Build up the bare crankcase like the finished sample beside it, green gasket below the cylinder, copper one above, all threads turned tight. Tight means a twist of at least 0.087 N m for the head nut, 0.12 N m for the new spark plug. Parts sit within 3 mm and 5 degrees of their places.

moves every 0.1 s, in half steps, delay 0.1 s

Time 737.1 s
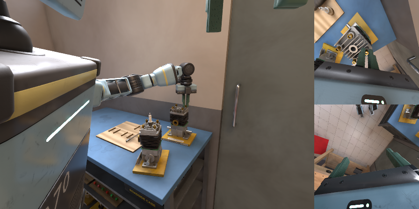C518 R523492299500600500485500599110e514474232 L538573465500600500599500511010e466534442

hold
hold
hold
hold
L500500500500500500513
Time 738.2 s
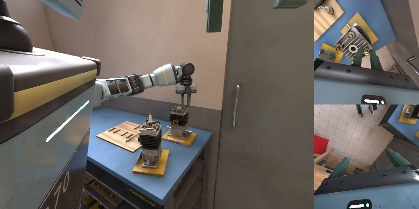C518 R523492299500600500485500599110e514474232 L538573465500600500599500512022e466534442

L495446501500496500512
L475426507500474500500
L451424513500448500500
L422462522500420500500
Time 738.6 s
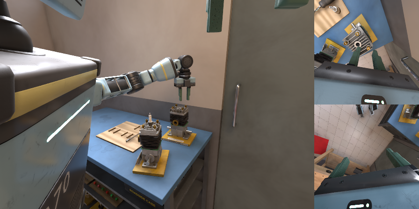C518 R523492299500600500485500599110e514474232 L533558467500600501595500532034e464530444

L406514526500402500500
L400550530500394500500
L401566528500394500500
L402576526500396500500
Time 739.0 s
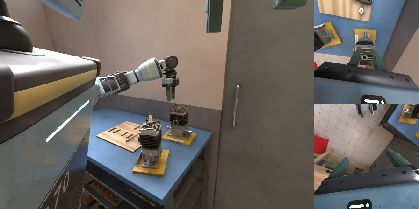C518 R523492299500600500485500599110e514474232 L512567473500600501546499589034e440531450

L404580525498398499500
L410584524498402499500
L418584522500412500500
L439582518500434500500e455478495
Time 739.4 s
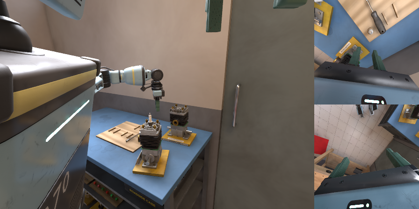C518 R523492299500600500485500599110e514474232 L492585477500600500476500597034e420522450

L463574511500460500500
L485558505500482500500
L495540501
L500520500
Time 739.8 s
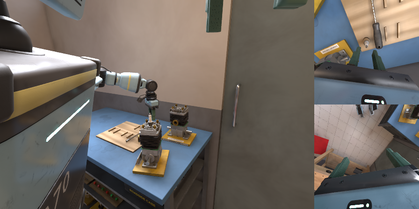C518 R523492299500600500485500599110e514474231 L487598479500600500458500591034e418522450

hold
hold
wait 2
L501516498
L499532497
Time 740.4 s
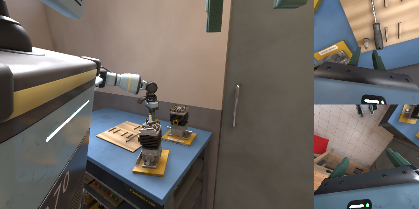C518 R523492299501600500485500599110e514474232 L487599479500600500458500591034e419523450

L499542497
L500544500
L500544500
L500542500
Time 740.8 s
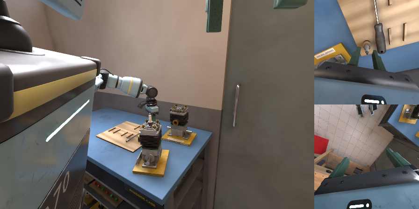C518 R523492299500600500485500599110e514474232 L487608479500600500458500591034e421525450

L500534500
L500524500
L498514499
hold
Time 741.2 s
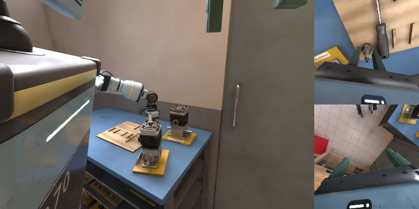C518 R523492299501600500485500599110e514474232 L487615478500600500458500591034e423527450

hold
hold
L502500501498500499466
hold
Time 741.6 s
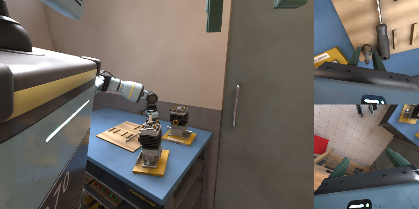C518 R523492299501600500485500599110e514474232 L487615478500600500458500591033e423527450

hold
hold
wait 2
L500474500
L500446500500498500500
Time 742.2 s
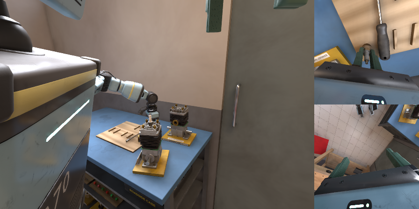C518 R523492299500600500485500599110e514474232 L487615478500600499458500591020e422526450

L504416498500492500500
L510396494500482500500
L522386490500462500500
L536388486500438500500
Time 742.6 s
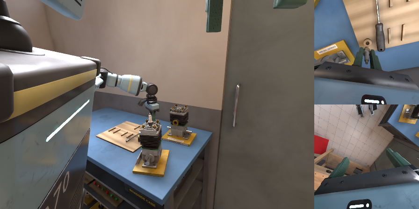C518 R523492299501600500485500599110e514474232 L489595478500600500449500586020e419522450

L549398482500418500500
L559412479500404500500
L562428476500396500500
L562438476500396500500
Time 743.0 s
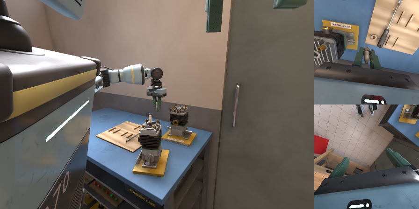C518 R523492299500600500485500599110e514474232 L500573474500600500408500538020e428526451

L561448475500396500500
L561454475500396500500e573516494
L560460477500396500500e571508490
L559464479502398501500e571506486
